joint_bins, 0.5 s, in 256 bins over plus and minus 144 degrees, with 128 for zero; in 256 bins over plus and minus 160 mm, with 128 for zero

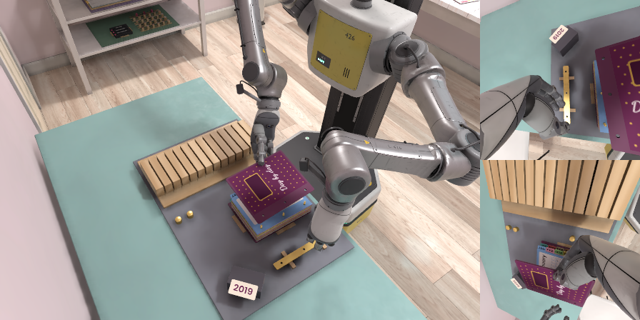R joints 129 24 -122 92 -88 15 48, 632 179 124, 60 78 -18, 0 -22 -97, 0, tips 18 46 133, 18 58 135, 7 48 68, -11 46 60. L joints 65 69 -46 92 86 -104 61, 634 402 94, -51 -23 -83, -75 -36 56, 32, tips 15 -27 134, 25 -75 135, 7 -75 135, -11 -44 71. Torso joints 520. Base. Camera 1092 633 853, -43 -51 -75, -77 64 1

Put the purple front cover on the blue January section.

126 126 130 128 116 130 144 0 128 128 128 128 128 128 128 128 128 128 128 128 128 128 128 128 128 128 128 80 128 128 128 128 128 128 128 128 128 128 128 128 128 128 128 128
